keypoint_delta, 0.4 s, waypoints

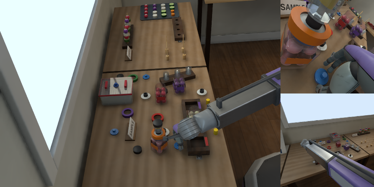R 76 1047 913, 0 100 0, -12 0 99, 42, tips 15 18 122, 24 80 123, 6 70 123, -9 31 78, -18 32 70. Base. Camera 1071, -5 64 77, 100 9 0

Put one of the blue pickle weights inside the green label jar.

R499500500500500511502500489t500507500i500499500m500491500r500500499l500500501 B500500500
